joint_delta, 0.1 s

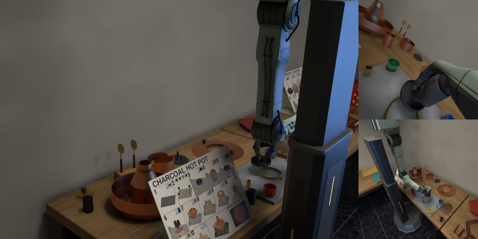R joints 88 -5 93 45 -97 -99, 240 -289 101, 14 3 -99, 96 23 15, 0, tips 19 46 148, 31 65 150, 8 65 149, -14 51 68. Torso joints 794. Base. Camera -568 1226 872, 62 -71 -34, -75 -66 2

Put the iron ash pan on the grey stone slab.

R538532445477485455501t502509497i498494498m500497498r500499500 B500500500
